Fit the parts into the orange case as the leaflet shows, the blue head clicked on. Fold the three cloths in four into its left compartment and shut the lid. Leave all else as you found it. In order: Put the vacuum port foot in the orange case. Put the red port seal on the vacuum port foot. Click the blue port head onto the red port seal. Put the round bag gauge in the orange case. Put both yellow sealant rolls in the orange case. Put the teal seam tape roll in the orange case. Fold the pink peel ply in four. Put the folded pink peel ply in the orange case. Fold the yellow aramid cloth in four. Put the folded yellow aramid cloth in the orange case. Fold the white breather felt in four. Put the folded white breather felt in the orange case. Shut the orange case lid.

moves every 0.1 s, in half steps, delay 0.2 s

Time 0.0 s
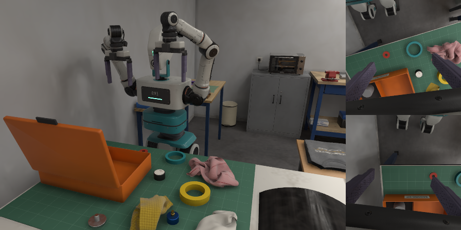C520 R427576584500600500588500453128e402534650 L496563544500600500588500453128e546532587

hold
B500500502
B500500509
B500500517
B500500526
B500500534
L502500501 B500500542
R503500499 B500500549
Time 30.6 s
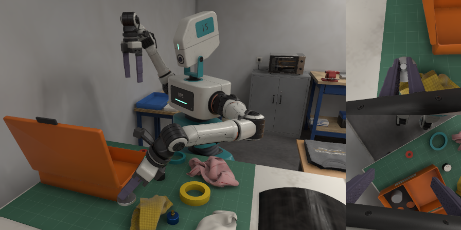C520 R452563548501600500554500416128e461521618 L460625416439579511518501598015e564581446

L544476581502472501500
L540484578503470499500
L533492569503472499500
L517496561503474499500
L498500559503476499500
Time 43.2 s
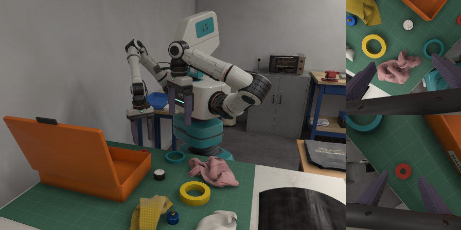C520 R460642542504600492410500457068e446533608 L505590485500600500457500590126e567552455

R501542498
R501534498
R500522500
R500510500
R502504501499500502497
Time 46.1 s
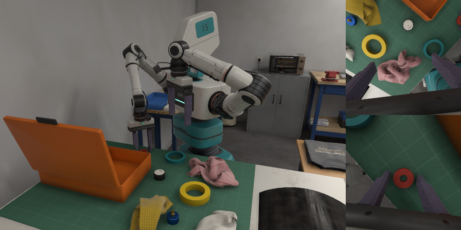C520 R460657542504600492410500457061e445537600 L505590485500600500457500590126e567552455

R500500500500500500460
R500500500500500500460
R500500500500500500490
R500500500500500500490
R500500500500500500490
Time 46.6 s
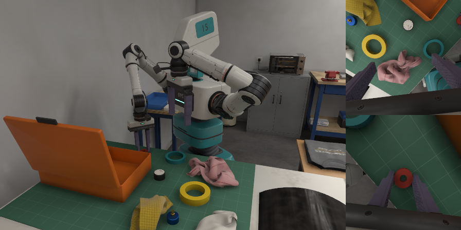C520 R460657542504600492410500457040e445537600 L505590485500600500457500590126e567552455

R500500500500500500490
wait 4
R500480500
R500458500
R498440499
R495430496500500500500
R485426482
R475428470
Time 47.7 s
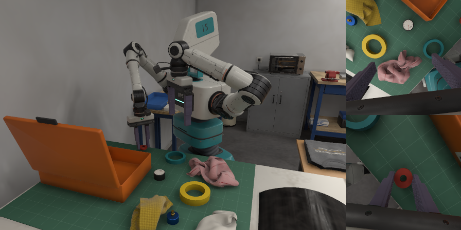C520 R460649542504600492410500457040e445535605 L505590485500600500457500590126e567552455

R465436460
R458446456e500502487
R456460455
R455470454
R448478454
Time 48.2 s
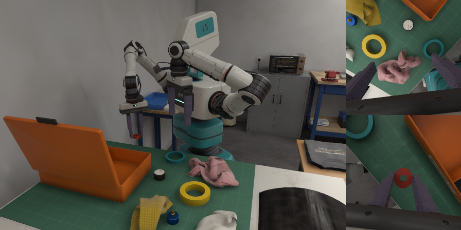C520 R452630533504600492410501457040e445534608 L505590485500600500457500590126e567552455

R443480452
R437484450
R435488450
R445494457e499524460
R462498470
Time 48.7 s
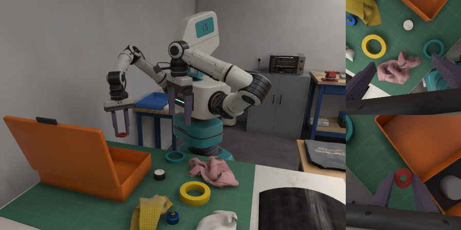C520 R437623520505600493410501457040e442540598 L505590485500600500457500590126e567552455

R480498484
hold
R500500500
hold
hold
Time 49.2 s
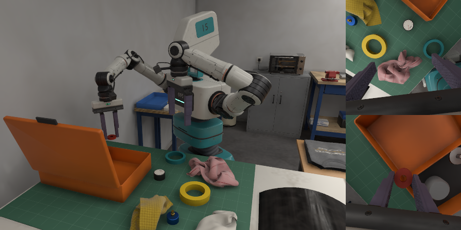C520 R428622514504600492410500457040e442545591 L505590485500600500457500590126e567552455

hold
R499500502 B500500502
L503500499 B500500503
R497500501 B500500504
R496500505500502500500 L504500499500498500500 B500500505
R495500507 L504500499 B500500506
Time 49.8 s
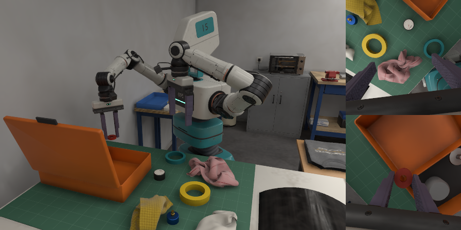C520 R429622513504600492410500456040e442545591 L506590485500600500456500590126e568552455

R495500507500502500500 L504500499 B500500507
R495500509500502500500 L503500499 B500500509
R494500511500504500500 L503500497500498500500 B500500510
R493500513 L505500498 B500500511
R491500514500504500500 B500500512
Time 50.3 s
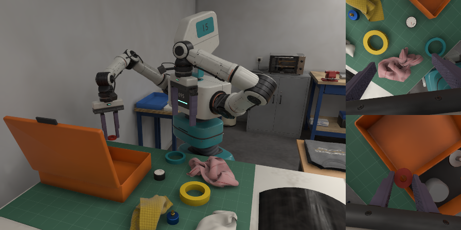C520 R429622512504600492410500456040e441544591 L510590484500600500453500588126e572553456

R490500518500504500500 B500500513
R489500519500504500500 L503500499 B500500513
R487498519500506500500 B500500514
R486500521500506500500 L504500499500498500500 B500500516
R486500523500506500500 B500500517
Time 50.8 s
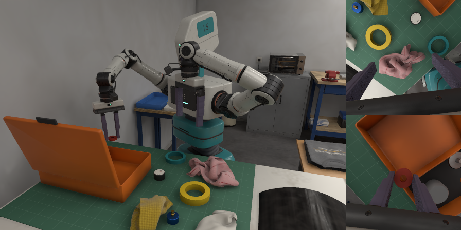C520 R430623511504600492411500455040e439543590 L515590482500600500448500585126e579553457

R488500523500506500500 L504500499 B500500517
R485500524500506500500 B500500518
R484500526500506500500 B500500519
R482498528500506500500 L503498499 B500500520
R482500528502508501500e498492523 L503500499500498500500 B500500520
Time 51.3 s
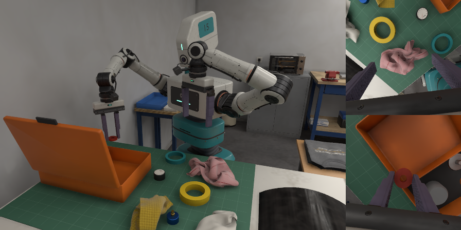C520 R430623510504600492411500454040e436542589 L523590481500600500442500581126e587554460

R481500529502508501500e500490523 L502500501 B500500521
R482500532500508500500 L502500501 B500500522
R481500531500508500500 B500500522
R480500533500508500500 L502500501 B500500522
R480500533502508501500 B500500523
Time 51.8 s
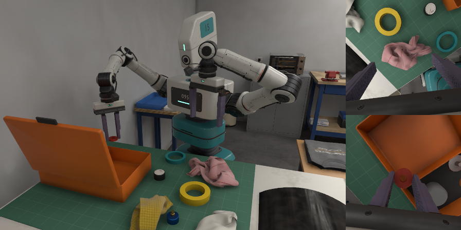C520 R431622510504600492411500454040e434540589 L532590480500600500434500575126e597554464

R478500533500510500500 B500500524
R477500534500510500500 L503500499 B500500524
R479500537500508500500 B500500524
R477500536502508501500 B500500524
R477500536502510501500 B500500524
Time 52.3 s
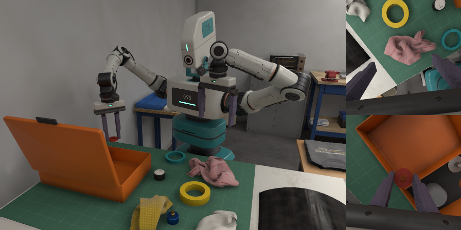C520 R431623509504600492411500453040e430539588 L541590479500600500428500569126e608554470

R477500536501510498500e494494536 L500500500500498500500 B500500524
R477498536500510500500 B500500525
R479500537502510501500 B500500525
R479500537502510501500 B500500525
R477500536500510500500 B500500524
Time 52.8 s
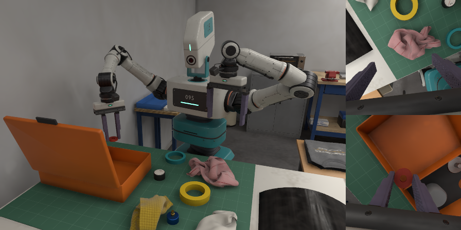C520 R431622509504600492412500453040e427538587 L551590480500600500421500561126e618554477

R476500538500508500500 B500500524
R476500538500510500500 B500500524
R477500536502510501500e480518540 B500500524
R477500536502508501500e475524540 B500500523
R477500536500510500500e479522541 L498500499 B500500523
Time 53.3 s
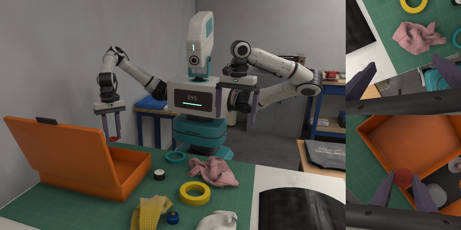C520 R431622509504600492412500453040e423539587 L560590481500600500416500554126e628554485

R477500534500510500500e482520540 B500500523
R479500535502508501500e481522536 B500500522
R478500533502508501500e481524536 L498500499500502500500 B500500521
R478500533500510500500e483524536 B500500521
R480500533501508498500e483524536 B500500521
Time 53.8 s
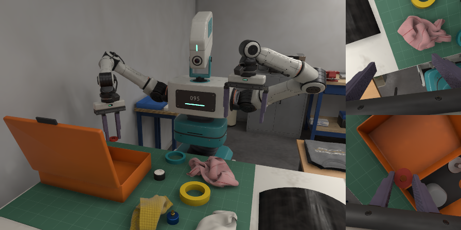C520 R431622509504600492412500453040e416546588 L569590483500600500411500546126e635554493

R481500531502508501500e484524535 B500500520
R481502531502508501500 L498500499 B500500519
R481500529500508500500 L496500499 B500500518
R481500529500508500500 L496500499 B500500517
R482500528500508500500e486530527 B500500516
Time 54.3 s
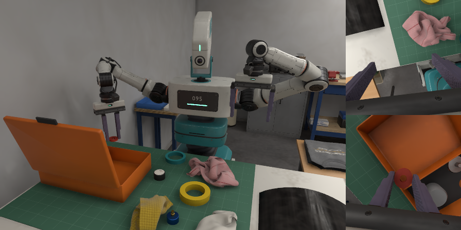C520 R431622509504600492411500453040e411553587 L575590486500600500408500540126e642554500

R484500526502506501500e485532524 L498500499500502500500 B500500516
R485500524502506501500 B500500515
R483500524502506501500 L499500497 B500500514
R486500523500506500500 L497500497 B500500513
R488500521500506500500 L496500499 B500500512
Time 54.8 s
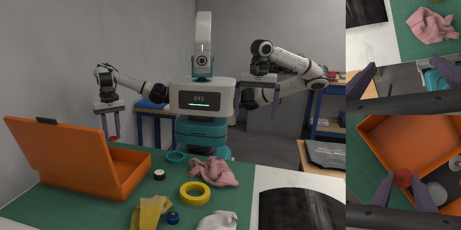C520 R431622510504600492411500454040e407561587 L580590488500600500406500535126e646554507

R486500521 L496500499500502500500 B500500510
R487500519500504500500 B500500509
R490500516500506500500 L498500499 B500500509
R493500514 L498500499 B500500508
R493500513502502501500 L496500499 B500500506
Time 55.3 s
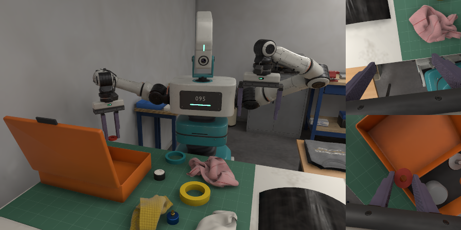C520 R430622511504600491411500455040e404568587 L583590489499600500405499532126e648553511

R492500512502504501500 L496500499501502498500 B500500505
R492502510 L496500499 B500500504
R495500507500502500500 L496500499 B500500503
R495500507 L497500497
R496500505
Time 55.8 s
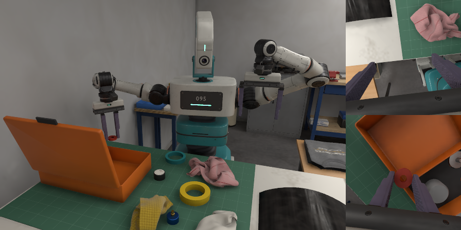C520 R429623511504600492410500456040e403572586 L584590490500600500405500531126e649553513

R499500504 L496500499500502500500
R499500504500502500500
R499500502
hold
hold
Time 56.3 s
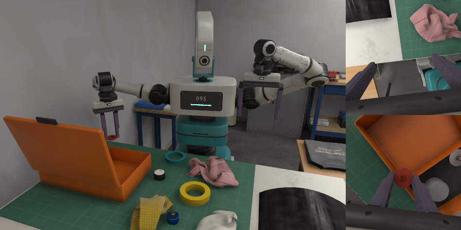C520 R429623513504600492410500457040e402575586 L584590489500600500405500532126e649552512

R484500492500500500508
R464500483e498506493
R447504475e498506487
R437506467e498504482
R437506463499502502508e499498478
R439508462e500494475
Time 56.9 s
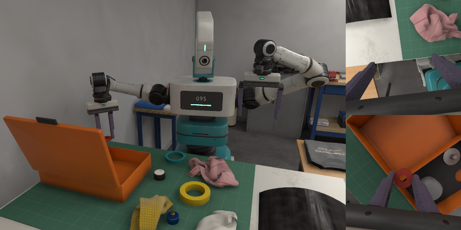C520 R422623509504600493410501456041e402575585 L584590489500600500405500532126e649552512

R442508459497500501508e501494473
R444510455e501496466
R447514452e503496463
R451520451
R454526450
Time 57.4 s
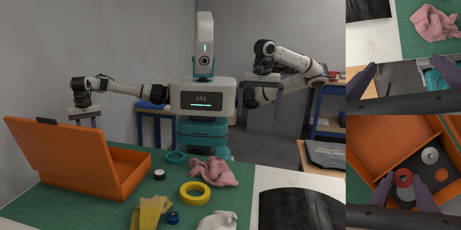C520 R405625498505600492410501457043e402574577 L584590489500600500405500532126e649552512

R455528452
R465526460e506502464
R478518471e504506472
R490508486
hold
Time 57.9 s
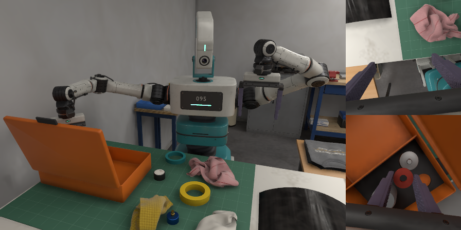C520 R393632486505600492410501457044e404572564 L584590489500600500405500532126e649552512

R500500500
hold
R501502498
R502508494
R504514489
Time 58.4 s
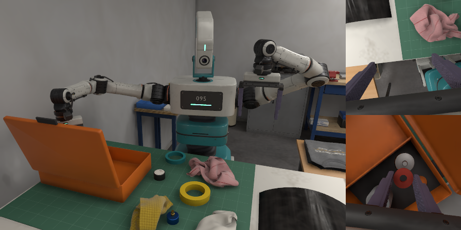C520 R392633484504600492410500457044e404572563 L584590489500600500405500532126e649552512

R506522483
R507528479
R506532483
R505534487
R503536492
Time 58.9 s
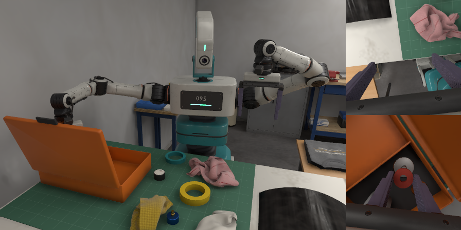C520 R393638480504600492410500457044e405573559 L584590489500600500405500532126e649552512

R502534494
R501528498
R500520500
R500510500
hold
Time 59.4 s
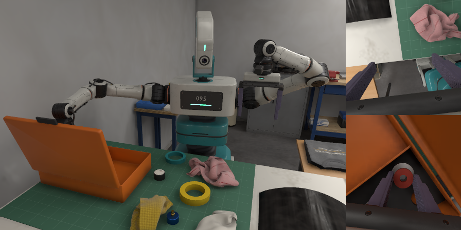C520 R394647478504600492410500457044e405575557 L584590489500600500405500532126e649552512

R500500500502502501500
hold
hold
hold
R500502500500498500500
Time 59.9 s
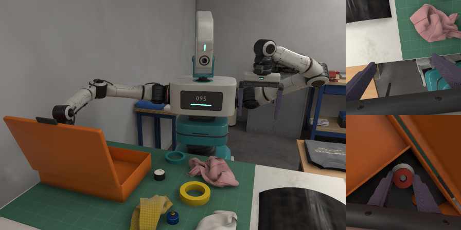C520 R394648478504600493409500458044e405576557 L584590489500600500405500532126e649552512

R502506501498498499500
R502508501
R500508500
R500508500500500500508
R500508500
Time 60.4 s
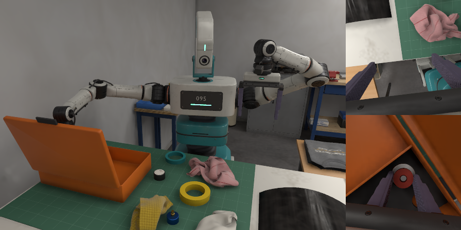C520 R394650478504600492410500457044e405576557 L584590489500600500405500532126e649552512

R500508500
R500510500
R500510500
R500508500500500500508
R500508500
